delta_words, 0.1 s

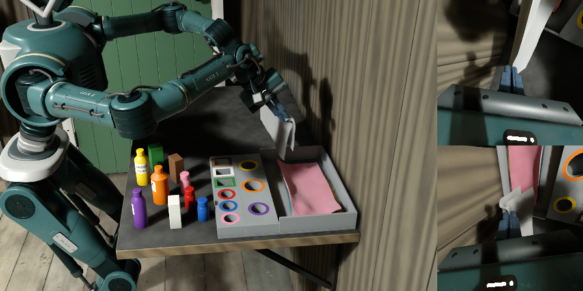R 147 586 1164, 56 82 15, -79 58 -19, 2. L 105 583 1350, 56 82 14, -79 58 -21, 2. Base. Camera 1608, -2 50 87, 100 3 0

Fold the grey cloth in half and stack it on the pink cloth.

R right 0 close 2 L right 0 tipaway 0 close 2 B506498489
